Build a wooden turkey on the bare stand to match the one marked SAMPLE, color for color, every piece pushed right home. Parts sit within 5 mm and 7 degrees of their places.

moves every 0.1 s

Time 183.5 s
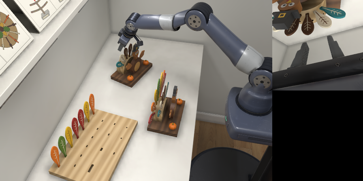C543 R481725582469587538454522414046e566644515

R480494450509474494500
R480496450511471493500
R481497450513469492500
R480497450514467492500
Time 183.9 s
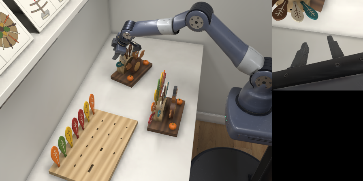C543 R471723558462585537501541409046e564639504

R480498450515466492500
R480499451516466492500
R481498452517466492500
R481499453518466492500
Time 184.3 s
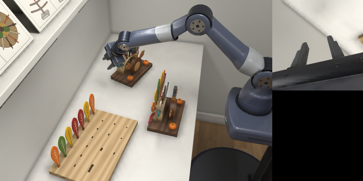C543 R461723537454581536549557433046e561637494

R481499453519466493500
R482500453519467493500
R482500455520468493500
R481500454521468493500
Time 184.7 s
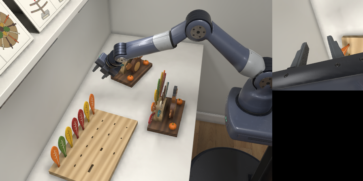C543 R452723517446577534577561484046e558639485

R482501453522468493500
R482501453522469493500
R481501453522470494500
R481502452523471494500
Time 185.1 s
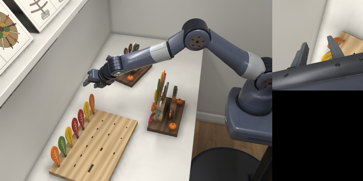C543 R443724496439572532578548540046e555643475

R481503451523472495500
R480503450522473495500
R481505452521476496500
R482507452520478496500
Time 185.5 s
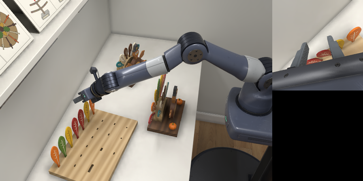C543 R434726475433568530556521580046e551652465

R484508458517482497500
R487508468513487498500
R492509479508491499500
R497508488504494500500
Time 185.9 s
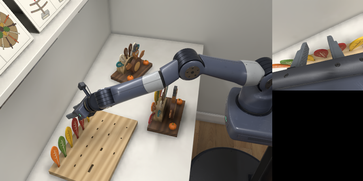C543 R428730460429565529538501592046e548663457

R499504497502497500500
hold
hold
hold
hold
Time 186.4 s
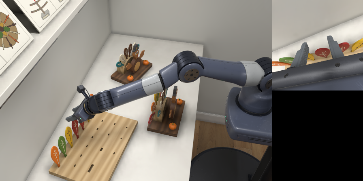C543 R427732459429564528536499593046e548664457

hold
R502499502
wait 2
R501498501
hold
R501500501
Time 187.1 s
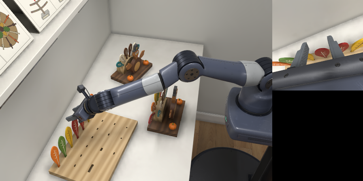C543 R428732459429564528536499593046e548664457

R502507500
R503515500
R503521499500501500500
R502522500
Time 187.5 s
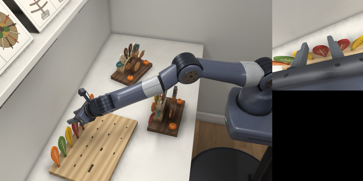C543 R428737459429565528537500593046e547667457

R501518500
R501513501
R501509500
R502506501
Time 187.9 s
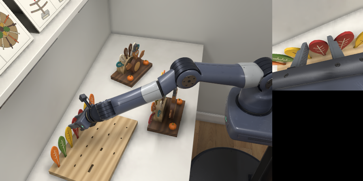C543 R428744459429564529537500593046e546672456

R502503501
R501500501
hold
R501498500500500500485
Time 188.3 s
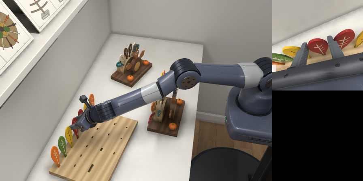C543 R428745459429564528537500593046e546673456

hold
hold
hold
hold
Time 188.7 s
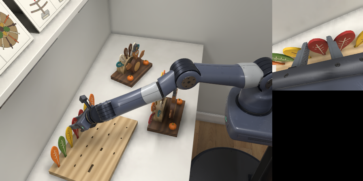C543 R428745459429565529537499593043e546673456

hold
R502489501
R502479501
R502470501
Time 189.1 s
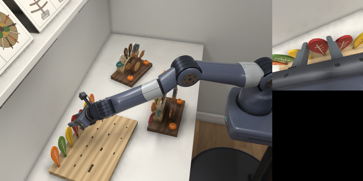C543 R428740459429564529537499593043e547669456

R500469504
R493471518503500498500
R488478534507501496500
R494489547510502495500
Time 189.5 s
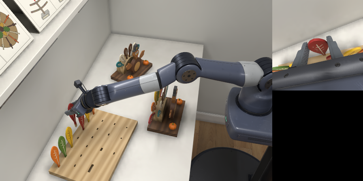C543 R425729469432565534538492592043e546668459

R504495554513503494500
R511499557514503494500
R514502557515503493500
R517505557516503493500
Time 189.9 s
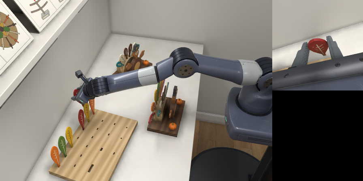C543 R430730493441563550539468586043e546668467

R519506556517503492500
R519506554517504492500
R520507554517504492500
R521508554517504493500
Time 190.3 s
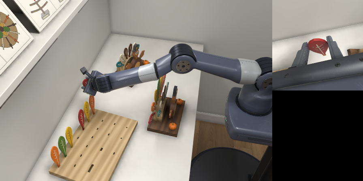C543 R438733517451555568537443573043e545668474

R522508554516503493500
R522509553516503492500
R522509553516504492500
R522509552515503493500
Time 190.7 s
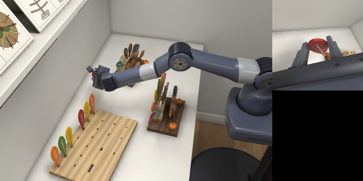C543 R447737539460543581532424556043e545671482

R523509550513503494500
R521509544510502496500
R517507537508502497500
R512505525506501497500
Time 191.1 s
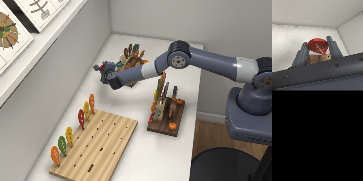C543 R455741556465534587529415544043e545675490

R508503515
R505501507501500500500
hold
hold
hold
